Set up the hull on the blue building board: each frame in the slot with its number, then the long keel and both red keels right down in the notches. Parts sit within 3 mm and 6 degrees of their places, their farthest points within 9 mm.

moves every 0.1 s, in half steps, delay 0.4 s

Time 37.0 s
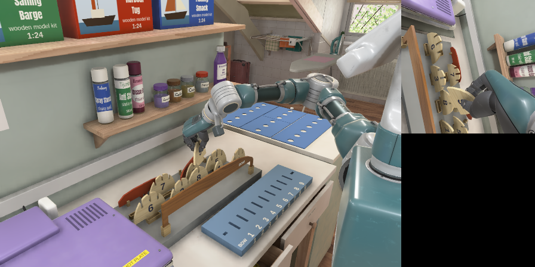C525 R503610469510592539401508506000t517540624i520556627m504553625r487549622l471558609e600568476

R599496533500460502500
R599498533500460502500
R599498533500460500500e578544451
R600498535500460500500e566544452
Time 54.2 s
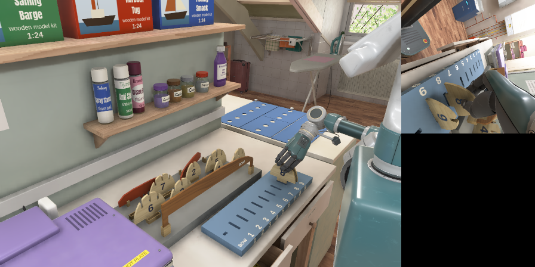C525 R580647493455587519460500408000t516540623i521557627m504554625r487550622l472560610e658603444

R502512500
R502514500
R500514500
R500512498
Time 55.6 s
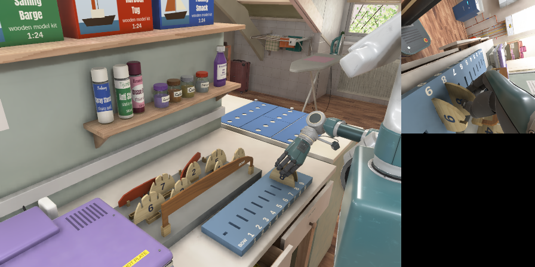C525 R580651493454587520461500408002t516540624i521558627m504554626r487550622l472560610e658603444

R499442496t499491500i500508499m500508500r500511500l500507500
R497418497t499490501m500510500l500507500
R493404498t499493501r500509500l501504500
R486406495500504498500i500501499r500506500e490488517
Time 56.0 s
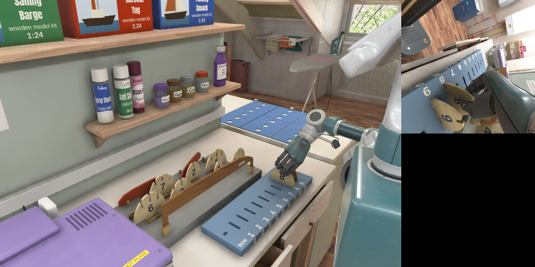C525 R580647493455587520460500408007t516537623i521560627m504557625r487553622l472563610e658604444

R465430492500516498500t500499500
R440460491500526498500
R420482487501532498500
R411494483501536498500
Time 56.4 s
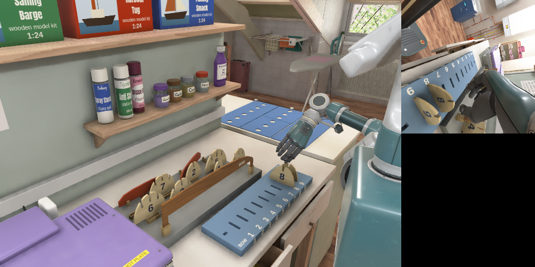C525 R579629493455587520459500409024t515528625i521567626m504566625r487565622l473569610e657600446

R407500484501540498500
R407502484501540498500e480484526
R407502484501540498500
R407500484501540498500
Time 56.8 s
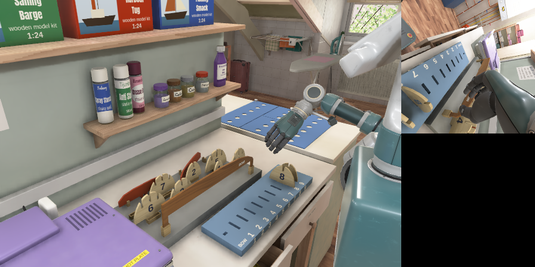C525 R564623491463588530440501420024t515527624i521566625m504566625r487567622l473569610e655598450

R407502484501538498500
R407502484501538498500
R407502484501540498500
R407500484501540498500
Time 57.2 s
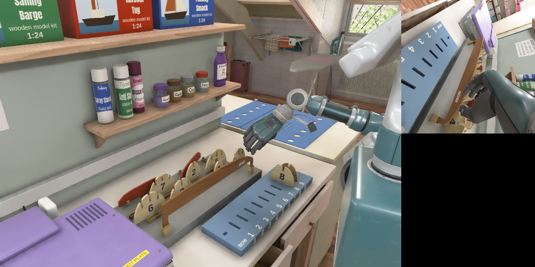C525 R545623489475589539420504441024t515527624i521566625m504567625r487567622l473569610e649592457

R408500486503540497500
R408502486503540497500
R408502486501540498500
R408500486501540498500e379450527
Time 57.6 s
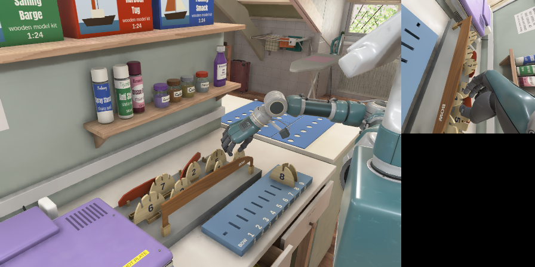C525 R526623486489589545406506466024t515527624i521566625m504567625r487567622l473569610e634582468

R408498486501540498500
R410498488503540497500
R410502486501538498500
R410500486501538498500
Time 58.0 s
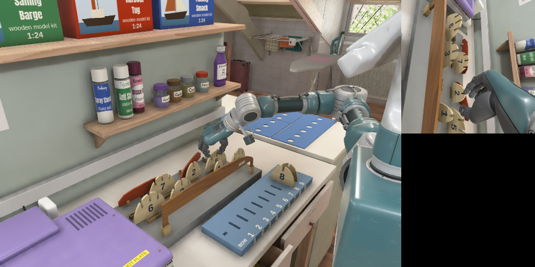C525 R507624484505589546401508494024t515527624i521566625m504567625r487567622l473569610e609572476

R410498488501538498500e372480475
R410500488503538497500e373484464
R410512488503538497500e375498455
R414528487501538498500e382516450
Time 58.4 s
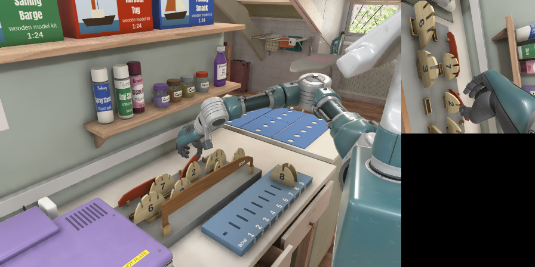C525 R488624482520588544403511522024t515527624i521566625m504567625r487567622l473569610e581565475

R434548490502530500500e404528454
R457562492502520500500
R481552497
R495530497
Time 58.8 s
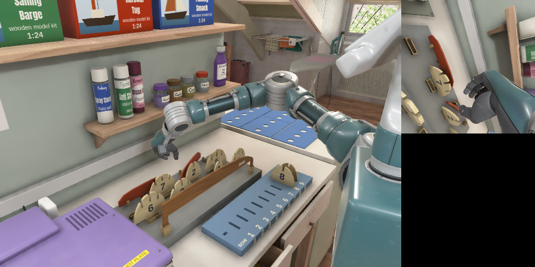C525 R469626480533587537413512549024t515527624i521566625m504567625r487567622l473569610e555564466

R501510498
R503502497
hold
hold
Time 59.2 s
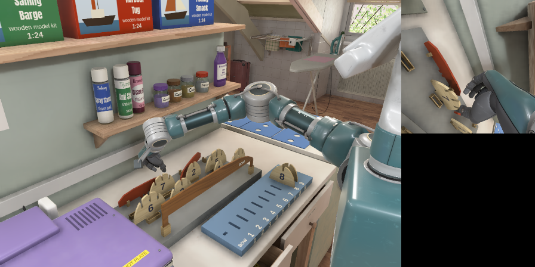C525 R463637479537587534418512556024t515527624i521567625m504567625r487567622l473569610e545570461

hold
hold
hold
R503498497
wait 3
R501516496500502500500t500505500i500496500m500495500r500495500l500495500
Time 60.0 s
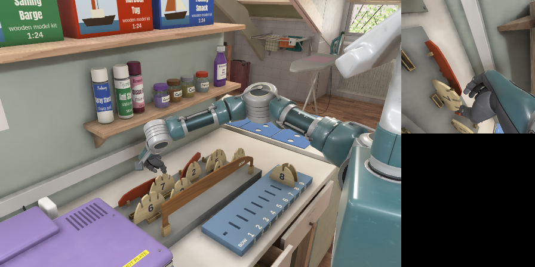C525 R463637479536587534418512556024t515527624i521567625m504567625r487567622l473569610e546570461

R501536496
R503548497t500505500i500496500m500495500r500495500l500494500
R501548498t500504500i500496500m500495500r500495500l500494500
R501534498t500504500i500496500m500495500r500495500l500494500
R501520496t500504500i500496500m500495500r500495500l500494500
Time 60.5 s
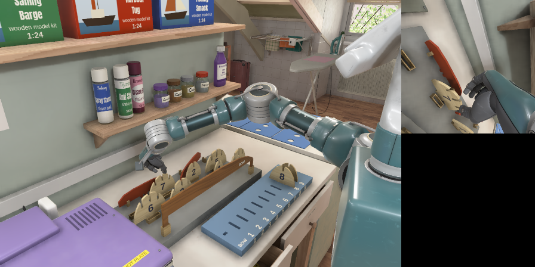C525 R463639479537587534419512557019t515530624i521564625m504564625r487564622l473566610e545572461

R501506498t500504500i500496500m500495500r500495500l500494500
Rt500504500i500496500m500495500r500494500
Rt499500500i499500500m500495500
Rt500509497i499496499m500499499
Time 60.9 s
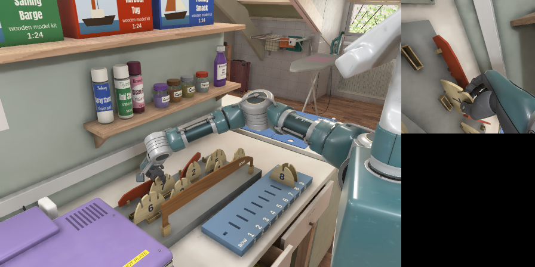C525 R463648479537587534419512557008t515535624i521559625m504558625r487558622l472559610e544576461

Rt502518493i499492497m500498498
Rt503524490i500488495m501496497
Ri500488495m501494497
Rt502521491i499486494m501492496r501495498l500498500
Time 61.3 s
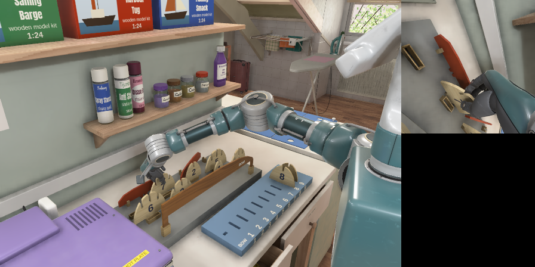C525 R463649479537587534418512557004t515536625i521557626m504553626r487551622l472554610e544576461

Rl500504500
Ri499489496r501496498
Rt501521491m500494497r501498499
Rl500504500
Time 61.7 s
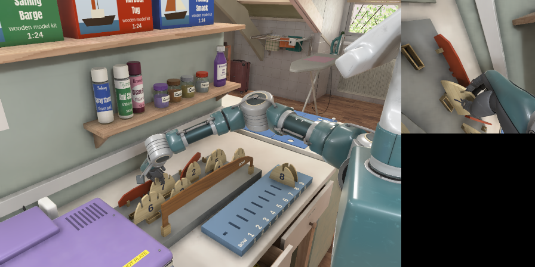C525 R463649479537587534419512557000t516540624i521557625m504554625r487552622l472553610e544576461

hold
hold
hold
hold
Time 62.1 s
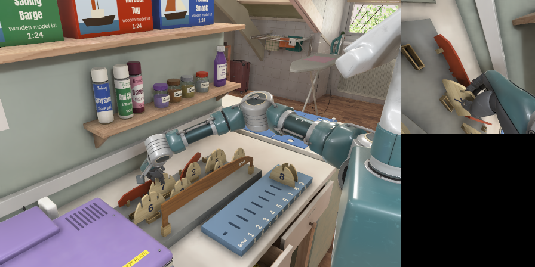C525 R463649479537587534419512557000t516540624i520558625m504553625r488550621l472557610e544576461

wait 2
R501486498
R501470498e502482500
R501440496e506466500
R505414495500498500500e514458505
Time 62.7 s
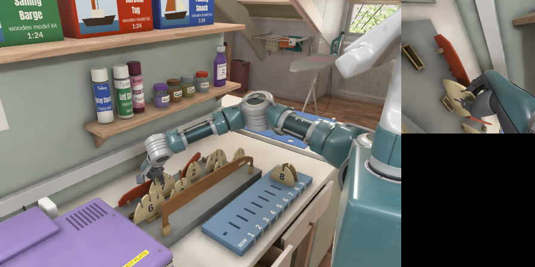C525 R463649479537587534419512557000t516540624i520558625m504554625r488550621l472560610e544576461

R522400497500490500500e535454518
R541400498500482500500e561454530
R560402501500474502500e584454537
R570406501499470502500
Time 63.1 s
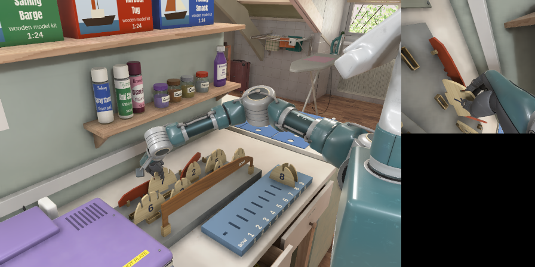C525 R464638479536587534418512556000t516540624i520558626m504554625r488550621l472560610e546570461

R578418499499466502500
R582432500499464502500
R585458501499462502500
R587480501499462502500
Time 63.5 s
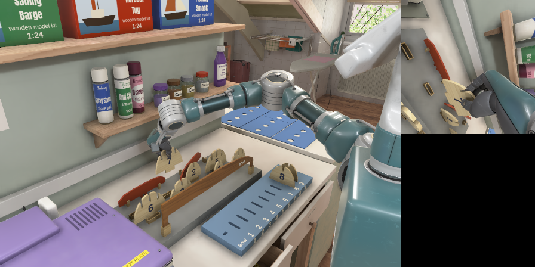C525 R475617480529587540410511541000t516540624i520558626m504554625r488550621l472560610e563560469

R587494501499462502500e619530513
R587496501499460502500e616534503
R587498501499460502500
R589500500499462502500
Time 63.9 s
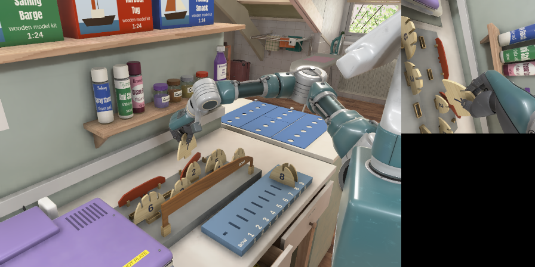C525 R492608480515588545402509515000t516540624i520558626m504554625r488550621l472560610e589562475

R587498501499462502500
R587498501500462502500
R587498503500460502500
R587498503498460500500
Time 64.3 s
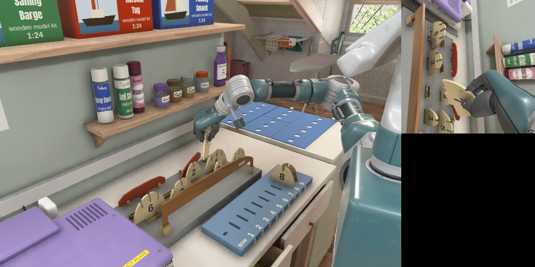C525 R510608481500588547401507486000t516540624i520558626m504554625r488550621l472560610e614570475

R585498503498462500500
R585498503499462502500e563556457
R588498505499460502500e553554458
R588504505499460502500e547550457
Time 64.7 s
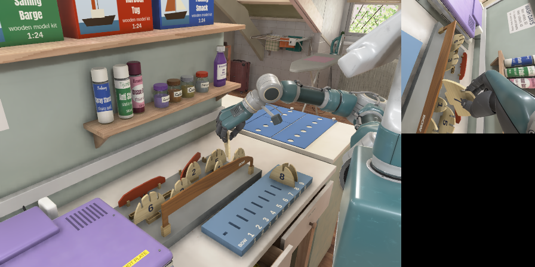C525 R528608482485588545409505459000t516540624i520558626m504554625r488550621l472560610e634582467

R588522505500460502500e541544457
R586544505500462500500e540542455
R584564506500462500500e534536456
R580578506498464500500e530534457
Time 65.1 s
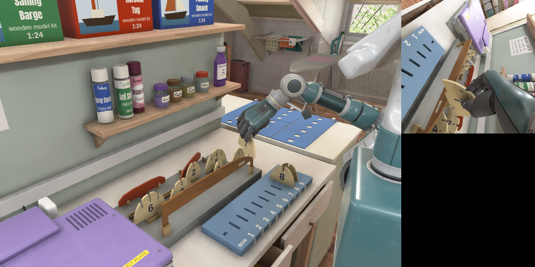C525 R546608483471588538424503435000t516540624i520558626m504554625r488550621l472560610e647593458

R573586504498466500500e527530460
R563586503500472500500e519524468
R542584502500480500500e513518476
R521578501e507512486
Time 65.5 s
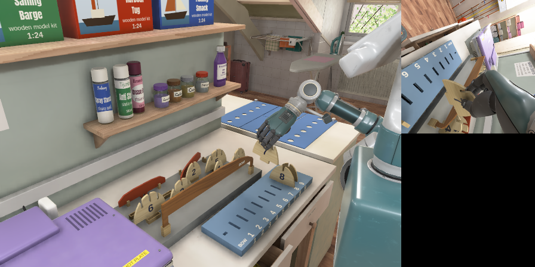C525 R563621484460587528445502417000t516540624i520558626m504554625r488550621l472560610e655602448

R506556499e502506493
R500532498e500504498
R498512499
hold
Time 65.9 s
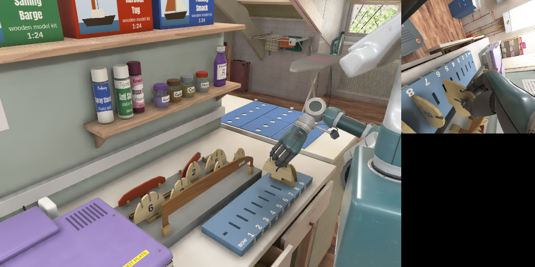C525 R572639485456587521458501409000t516540624i520558626m504554625r488550621l472560610e658606443

hold
hold
R500498498
hold
